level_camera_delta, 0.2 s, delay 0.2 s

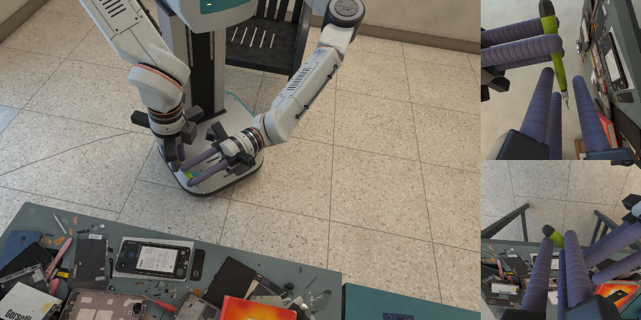R -114 608 441, 0 100 0, 76 0 65, 21. L -74 607 398, -78 1 -63, -1 100 3, 33. Camera 1513, 5 80 59, 100 -6 0

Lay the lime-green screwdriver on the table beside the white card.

R500500500500500500479 L524498519500500500507
